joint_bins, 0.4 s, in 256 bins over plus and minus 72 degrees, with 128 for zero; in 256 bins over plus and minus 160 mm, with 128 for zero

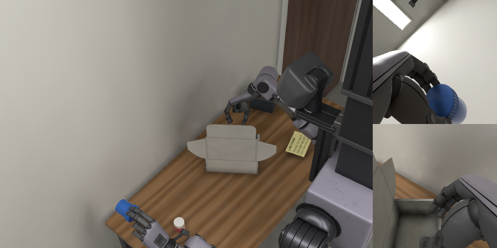R joints 26 21 100 47 -94 14, 559 -277 200, -19 44 -88, 98 16 -13, 41, tips 15 19 124, 23 75 125, 5 75 126, -11 40 66, -27 38 60. L joints -1 8 103 23 31 -7, 563 329 327, 100 2 10, 10 -16 -98, 47, tips 15 -12 125, 23 -75 125, 5 -73 125, -12 -43 56, -28 -40 51. Torso joints 522. Base. Camera -147 832 1702, 43 -50 -75, -80 -59 -8

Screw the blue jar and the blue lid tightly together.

132 124 119 126 132 116 111 128 128 128 128 128 128 128 128 128 128 128 128 128 128 128 125 140 122 78 150 176 84 128 128 128 128 128 128 128 128 128 128 128 128 128 128 128 128 128 128 128
